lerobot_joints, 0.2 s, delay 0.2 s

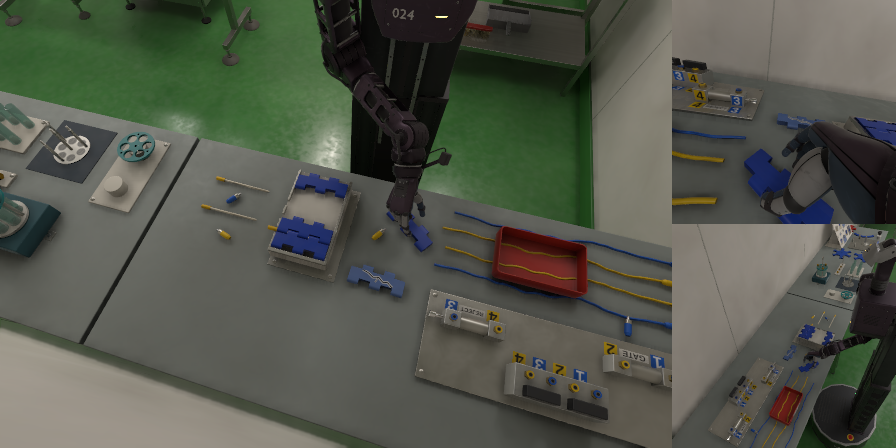R joints -20 1 -41 103 -44 -50 89, 306 67 40, 23 45 -87, 89 -45 0, 33, tips 12 8 104, 13 70 106, 5 37 62, -8 33 56, -18 33 50. Torso joints 865. Base. Camera 706 -48 808, -43 -8 -90, -15 99 -2
{"j1.pos": -20.4, "j2.pos": 1.3, "j3.pos": -41.3, "j4.pos": 103.4, "j5.pos": -43.8, "j6.pos": -50.3, "j7.pos": 89.3, "grip.pos": 41, "thumb_x.pos": 12.4, "thumb_y.pos": 7.9, "thumb_z.pos": 104.4, "index_x.pos": 12.9, "index_y.pos": 70.5, "index_z.pos": 105.6, "middle_x.pos": 4.8, "middle_y.pos": 36.9, "middle_z.pos": 62.2, "ring_x.pos": -8.4, "ring_y.pos": 33.5, "ring_z.pos": 55.6, "little_x.pos": -18.2, "little_y.pos": 32.9, "little_z.pos": 50.3, "t1.pos": 865.3, "forward.pos": 0.0, "left.pos": 0.0, "turn_left.pos": 0.0}

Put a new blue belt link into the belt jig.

{"j1.pos": -20.0, "j2.pos": 0.9, "j3.pos": -40.6, "j4.pos": 99.7, "j5.pos": -45.0, "j6.pos": -47.6, "j7.pos": 91.5, "grip.pos": 41, "thumb_x.pos": 12.5, "thumb_y.pos": 7.4, "thumb_z.pos": 104.5, "index_x.pos": 12.9, "index_y.pos": 71.2, "index_z.pos": 105.3, "middle_x.pos": 4.7, "middle_y.pos": 36.9, "middle_z.pos": 62.3, "ring_x.pos": -8.6, "ring_y.pos": 33.5, "ring_z.pos": 54.9, "little_x.pos": -18.1, "little_y.pos": 32.9, "little_z.pos": 50.4, "t1.pos": 865.3, "forward.pos": 0.0, "left.pos": 0.0, "turn_left.pos": 0.0}
